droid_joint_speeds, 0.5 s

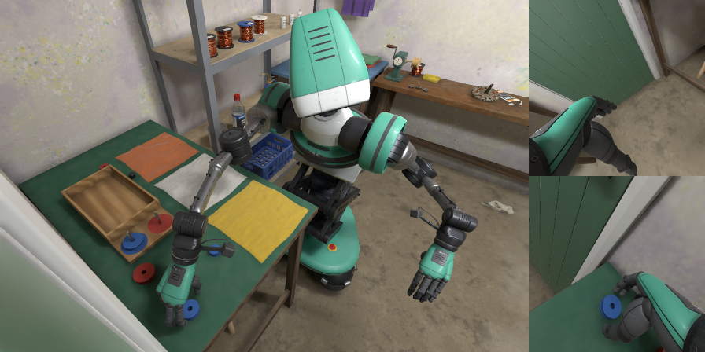R joints 111 -4 -78 25 70 -59 14, 799 0 808, 0 0 -100, 96 28 0, 60, tips 15 9 124, 23 84 126, 6 84 125, -10 40 66, -22 39 60. L joints -26 19 62 137 66 -77 -20, 311 460 692, 0 0 -100, -100 0 0, 96, tips 15 12 123, 21 -106 124, 4 -106 125, -13 -107 122, -28 -104 102. Torso joints 86. Base. Camera 895 311 1488, -59 -44 -68, -59 81 -1

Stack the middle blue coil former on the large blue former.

[-0.12, 0.03, 0.51, 0.16, -0.52, -0.16, 0.01, 0.38, 0.000, 0.000, 0.000, 0.000, 0.000, 0.000, 0.000, 0.000, 0.000, 0.000, 0.000, 0.000, 0.000, 0.000, 0.000, -0.03, 0.01, 0.03, 0.01, 0.05, 0.03, 0.01, 0.00, 0.000, 0.000, 0.000, 0.000, 0.000, 0.000, 0.000, 0.000, 0.000, 0.000, 0.000, 0.000, 0.000, 0.000, 0.000, -0.015, 0.000, 0.000, 0.000]
